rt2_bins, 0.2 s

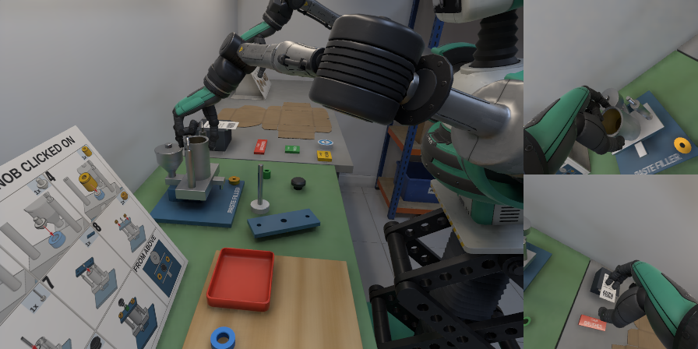R 590 -213 271, 0 0 -100, 100 -5 0, 42, tips 15 18 124, 24 75 125, 6 76 125, -10 40 66, -22 39 59. L 644 65 158, 1 0 -100, -99 -11 -1, 35, tips 15 -12 124, 15 -81 126, 7 -44 74, -10 -40 66, -21 -39 60. Base. Camera 358 685 422, 19 -87 -46, -98 -22 2

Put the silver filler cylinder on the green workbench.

0 128 128 128 128 128 128 143 128 128 128 128 128 128 128 128 128 128 128 128 128 128 128 128 128 128 128 128 128 207 129 111 125 130 145 124 128 128 126 128 128 125 128 128 126 128 128 128
